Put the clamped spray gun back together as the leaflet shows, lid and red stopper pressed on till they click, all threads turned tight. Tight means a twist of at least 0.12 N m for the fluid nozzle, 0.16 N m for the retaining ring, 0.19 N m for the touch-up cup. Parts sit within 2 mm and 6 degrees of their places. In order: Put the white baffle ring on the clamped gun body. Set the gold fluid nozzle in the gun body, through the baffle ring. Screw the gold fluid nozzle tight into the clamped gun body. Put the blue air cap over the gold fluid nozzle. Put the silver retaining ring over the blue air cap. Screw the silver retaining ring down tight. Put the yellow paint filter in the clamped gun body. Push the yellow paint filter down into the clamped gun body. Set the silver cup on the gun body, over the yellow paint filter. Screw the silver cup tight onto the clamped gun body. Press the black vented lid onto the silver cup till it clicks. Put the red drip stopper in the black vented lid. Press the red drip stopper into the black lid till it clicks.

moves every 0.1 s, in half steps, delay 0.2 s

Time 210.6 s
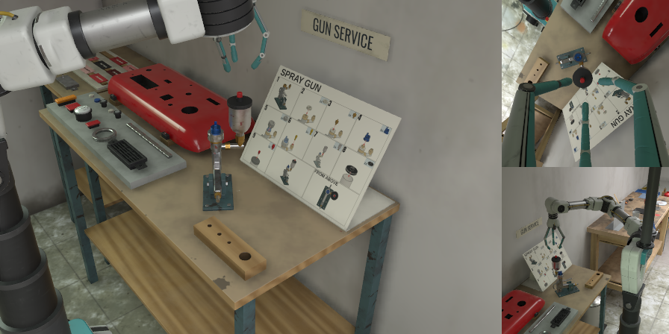C533 R491612549500600500568499573063t500462700i533519700m468519700e486550458

R451490477e500494479
R474494489
hold
hold
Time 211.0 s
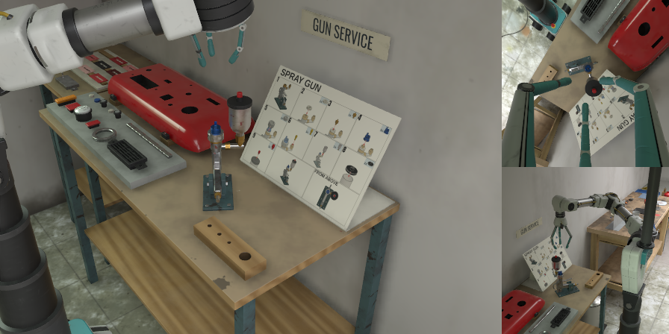C533 R479608542501600500568499573065t500461700i534520700m467519700e486547452

hold
hold
hold
hold
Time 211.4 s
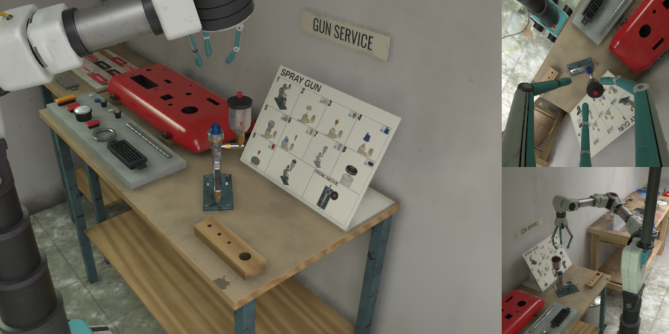C533 R478608542500600500568500573065t500461700i534520700m467519700e486546452

hold
hold
hold
hold
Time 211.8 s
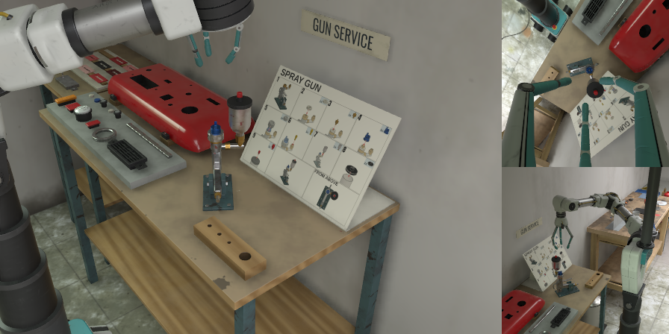C533 R478608542500600500568500573065t500461700i534520700m467519700e486546452

done
